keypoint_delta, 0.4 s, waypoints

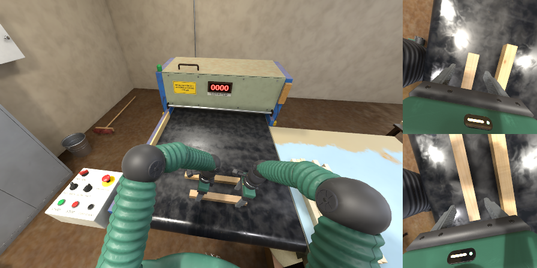R 187 741 338, -20 98 3, 14 0 99, 80. L -11 738 366, -21 98 3, 15 0 99, 80. Base. Head 12 42. Camera 922, 0 67 74, 100 0 0

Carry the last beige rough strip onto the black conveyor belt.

R488442446500500496500500504 L487442446502500500502500500 B500500500
